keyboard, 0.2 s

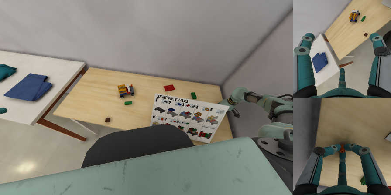R 581 734 363, 0 100 0, -94 0 33, 10, tips 0 -13 146, 12 7 145, -11 7 146. L -511 260 169, 24 66 71, 90 12 -41, 142, tips 0 82 147, 71 -41 147, -71 -41 147. Base. Head -10 56. Camera 756, 0 83 56, 100 0 0

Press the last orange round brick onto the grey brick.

R> r13 x10 index 1 1 1 middle -1 0 0
